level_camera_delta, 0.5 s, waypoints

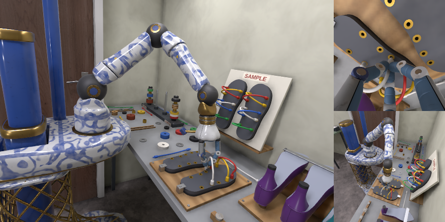R 187 375 614, 11 98 -15, 70 3 71, 2, tips 0 -9 148, 7 4 145, -9 7 149. Base. Camera 451, 3 29 96, 100 -9 0

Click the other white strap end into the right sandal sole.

R503513498500500499498t500510495i495497497m512491493 B500500500
